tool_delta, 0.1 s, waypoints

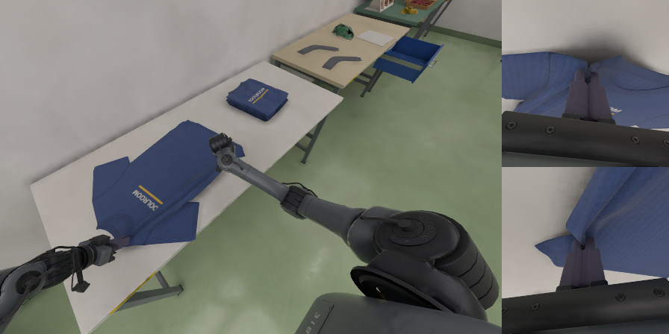R -118 677 506, 0 91 42, -100 0 0, 3. L -476 677 105, 12 88 45, -97 0 26, 5. Base. Head -46 57. Camera 1528, 0 84 54, 100 0 0

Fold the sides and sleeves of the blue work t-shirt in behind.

R518500492499499499497 L510510494501501503502 B500500500 E502500
